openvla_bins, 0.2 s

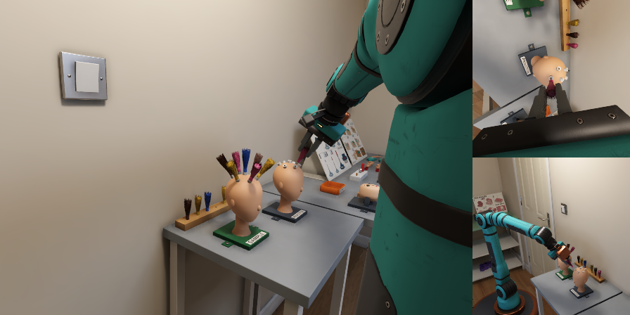R 204 -22 805, -28 67 69, -71 -63 32, 18. Camera 368, 5 -98 -21

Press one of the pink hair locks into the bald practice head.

128 130 130 128 128 128 1
